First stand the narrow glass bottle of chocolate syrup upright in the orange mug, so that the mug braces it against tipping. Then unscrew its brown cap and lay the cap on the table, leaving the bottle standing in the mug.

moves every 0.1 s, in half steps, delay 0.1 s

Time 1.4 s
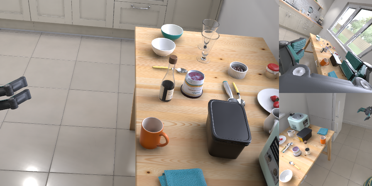C540 R437621390552513584582466454112e402510402

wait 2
R504500500498500502500
R514500501496502504500
R522502500493502505500
R530502501491502507500
R540504500489504509500
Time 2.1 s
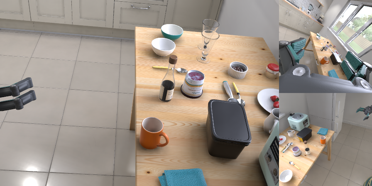C540 R441621390553518583583467455112e403510405

R550504503485506511500
R562502504483508512500
R570502507482510514500e511506573
R577500512482512514500e512510582
R585500517480514514500e509514587
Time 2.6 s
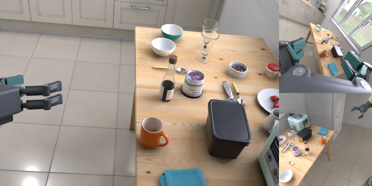C540 R457623391554535576584471454112e405511419

R594498524481516512500e507518593
R601496530483518512500e508524599
R604498541483520512500e508530603
R609500551485522511500e505536609
R612500566487522509500e503544611
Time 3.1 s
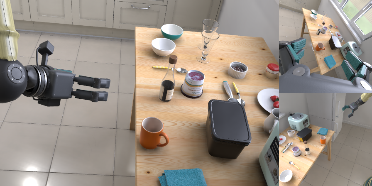C540 R484623398559553561580473446112e408516444

R611502578489524507500e501548613
R609506590491524505500e498554614
R604514603494524503500e495560610
R597522614498524504500e491566608
R590530624502524502500e489568605
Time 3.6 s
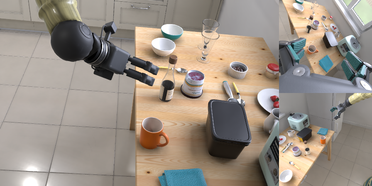C540 R514625421565562544570474433112e409530473

R579538629504524502500e486572599
R569546636506522503500e482574593
R556552636508520501500e481574587
R545558633510520501500e478572580
R531566630512518501500e476572574
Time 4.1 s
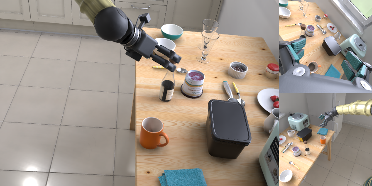C540 R534638456571562534556480419112e406549498

R521570627512516503500e475570566
R514568618512516503500e476566558
R505566607512514503500e477564552
R498562594512512503500e477554544
R496558582512510503500e480548536
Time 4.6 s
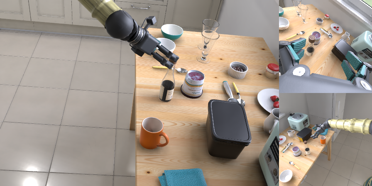C540 R539656487573561530544491411112e400567515

R493550568510508503500e483540528
R493542554508508503500e484532522
R494530540506506503500e486522517
R493520527
R497508514502500500500
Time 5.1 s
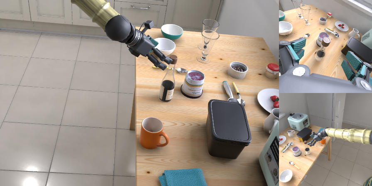C540 R538668503573561529537500407112e395577522

hold
hold
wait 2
R498498500
hold
R498498500
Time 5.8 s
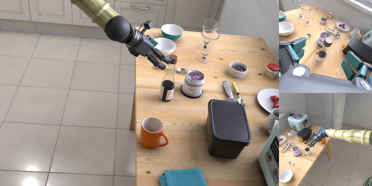C540 R537669504573561530537500407112e395578523

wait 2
R508506503500500500461
R519516506
R535532512
R547542517e535540488
R551546517e540548486
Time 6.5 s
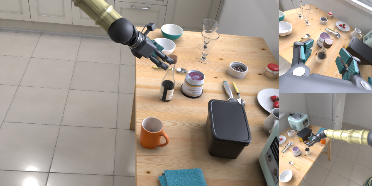C540 R541672505573561530538500407072e399580521

R549544517e538546484
R539534512
R523522508
R510508505
hold
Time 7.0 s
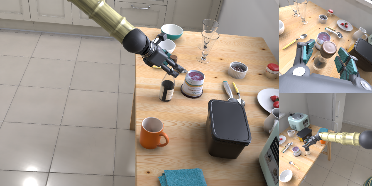C540 R553683509573561530538500407073e408590517

hold
R500498500500500500460
R500500500500500500460
R500500500500500500460
R498498502500500500460
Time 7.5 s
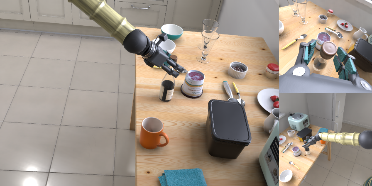C540 R553683509573561530537500407055e408591517

R498498500500500500468
hold
hold
hold
hold
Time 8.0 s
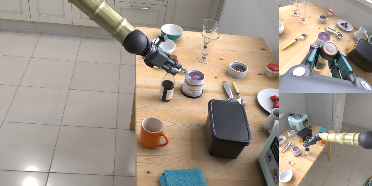C540 R553683509573561530537500407028e408591517

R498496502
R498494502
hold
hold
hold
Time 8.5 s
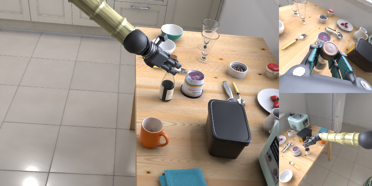C540 R553683509573561530537500407028e408591517

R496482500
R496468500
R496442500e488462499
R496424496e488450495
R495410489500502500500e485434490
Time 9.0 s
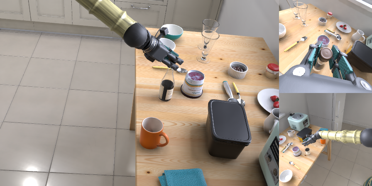C540 R553674509573561530538500407034e407586516

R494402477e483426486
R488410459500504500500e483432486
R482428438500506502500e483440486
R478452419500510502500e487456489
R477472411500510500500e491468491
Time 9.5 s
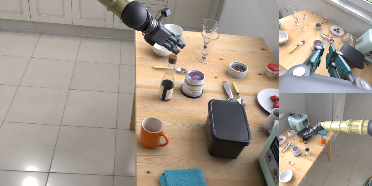C540 R550652498574561527534500406003e402569513

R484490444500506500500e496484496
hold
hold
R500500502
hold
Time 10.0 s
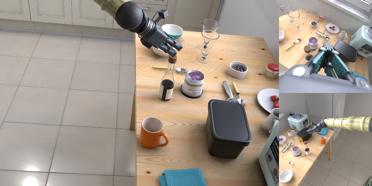C540 R547650489575561524530500405000e401564512

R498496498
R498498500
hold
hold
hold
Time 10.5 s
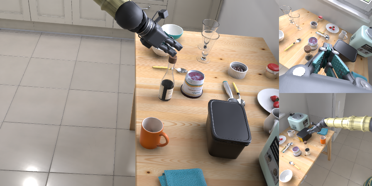C540 R547650488575561524530500405000e401564512

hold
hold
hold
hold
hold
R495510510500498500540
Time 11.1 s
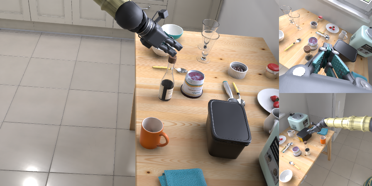C540 R547650488575561524530500405000e401564512

R492524519500498500540
R484546535500496500540
R479562548500494500540e489548531
R478574556500494500540e486560537
R484576559500494498519e491560531
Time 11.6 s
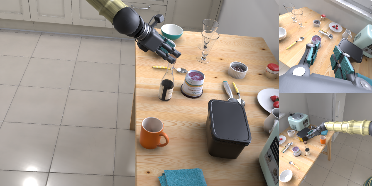C540 R544659495574562526533501406054e400570516

R501574552500494498500e504558519
R518568544500494500500e517558506
R535560534
R544548527
R539530516
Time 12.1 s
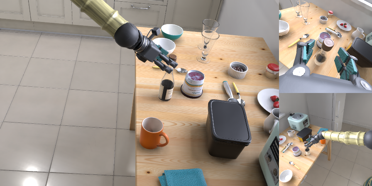C540 R546678508573561530537500407073e403585520

R525520511
R512506505
hold
hold
R498498500500500500460
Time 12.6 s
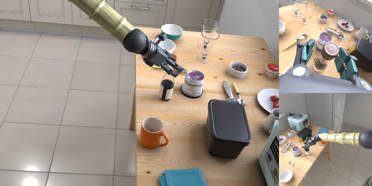C540 R553684511573561530537500407073e408590517

R500498500500500500460
R500498500500500500460
R500498500500500498460
R498500500500500498463
R498500500
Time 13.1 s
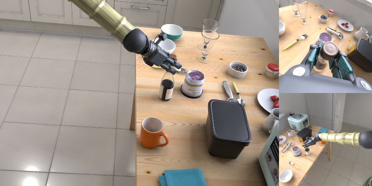C540 R553683511573561530537500407030e408590517

hold
hold
hold
hold
R498486500
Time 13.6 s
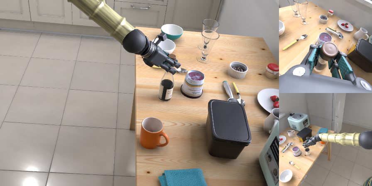C540 R553684511574561530537500407028e408590517

R498472500e496482500
R498448500e490466499
R496426500e486450497
R495408493e485436492
R493404485500502500500e485430488
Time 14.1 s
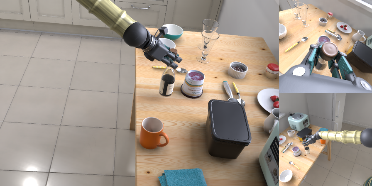C540 R553674511574561530537500407027e406584517

R491410471500504500500e483434488
R487422454500506500500e483442488
R482442436500508500500e487454489
R478460419500510500500e491464491
R477476409500510500500e495474491
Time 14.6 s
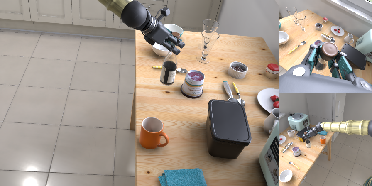C540 R550653501575561527533500406027e402568514

R475490407500510500500e501484492
R474496405500510500500e503488492
R474496403498512500500e505490490
R474498403498512500500e507490487
R474498405500512500500e511494487
